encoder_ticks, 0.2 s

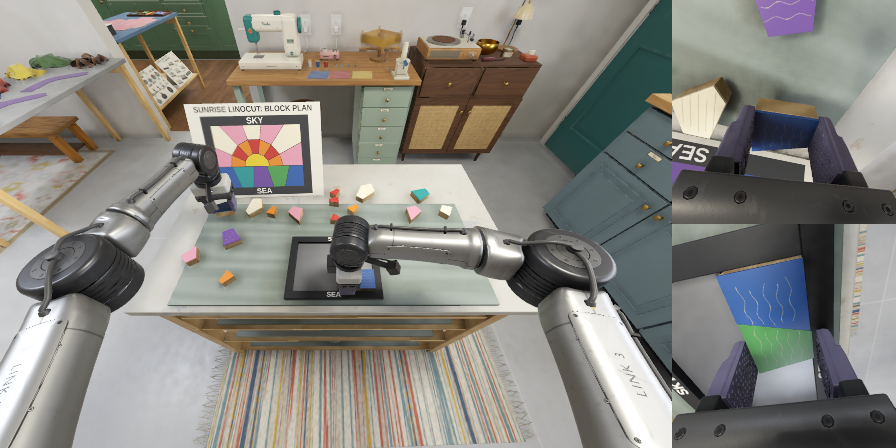R joints 84 22 -95 102 83 -84 -9, 481 -28 785, 0 0 -100, -100 0 0, 57. L joints 84 27 -85 38 85 -87 21, 712 350 807, 0 0 -100, -18 98 0, 52. Torso joints 255. Base. Head 0 52. Camera 236 0 1318, 62 0 -78, 0 -100 0
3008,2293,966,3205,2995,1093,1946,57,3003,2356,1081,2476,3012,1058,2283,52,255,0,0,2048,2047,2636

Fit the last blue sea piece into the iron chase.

3007,2293,966,3205,2995,1093,1946,57,3004,2356,1077,2475,3015,1059,2282,46,256,0,0,2048,2047,2636
